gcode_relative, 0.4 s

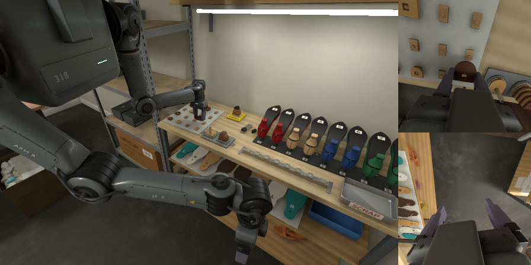R 584 -90 115, 0 0 -100, 0 -100 0, 94. L 185 572 73, -1 0 -100, 97 -24 -1, 49. Base. Camera 577 -374 699, -32 75 -59, 93 36 -4

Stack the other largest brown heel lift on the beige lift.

T2 G91 G1 X66.0 Y-56.6 Z16.7 A0.3 B-0.1 C-1.5 S39.0
